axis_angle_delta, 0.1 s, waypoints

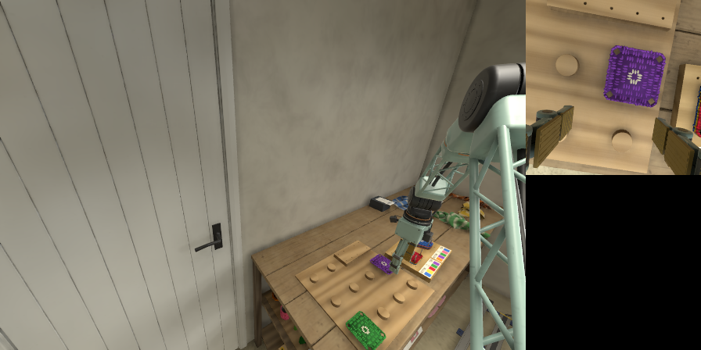R 698 -431 114, 2 -2 -100, 53 -85 3, 112. Base. Camera 73 210 776, 94 0 -34, 0 -100 0

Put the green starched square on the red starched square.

position: -4.5 6.2 0.0; rotation: 0.58 0.71 0.39 1.8
base: 0.0 0.0 0.0
